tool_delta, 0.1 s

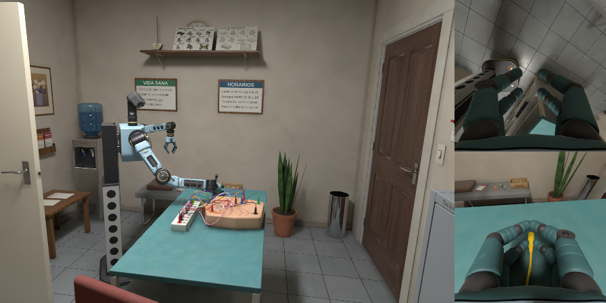R -45 665 1991, 21 42 88, 97 0 -24, 0, tips 18 -5 129, 19 5 130, -19 12 132, -19 -9 131. L -472 487 2443, -3 100 9, 93 0 36, 24, tips 19 20 131, 19 -20 131, -19 -20 131, -19 21 132. Base. Camera 693, 0 19 98, 100 -2 0

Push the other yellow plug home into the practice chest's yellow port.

R499500500500500500505t500493502i500512501m500491496r500509494 L500500500500500500499i500500500m500500500r500500500 B500500500
